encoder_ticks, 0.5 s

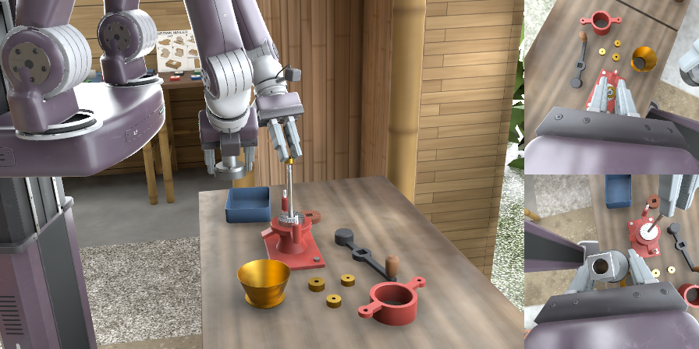R joints 1 15 36 118 63 39 19, 308 -67 247, -12 56 -82, 98 19 -1, 58. L joints -6 4 63 94 93 29 35, 413 44 226, 27 -51 -82, -89 -45 -1, 18. Torso joints 838. Base. Camera 453 -956 552, -9 93 -35, 100 8 -5
2054,2213,2457,3391,2764,2488,2265,58,1980,2088,2761,3117,3105,2377,2443,18,838,0,0,2048

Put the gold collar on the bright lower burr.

2055,2212,2455,3392,2762,2489,2266,47,1981,2104,2786,3088,3125,2378,2418,11,838,0,0,2048
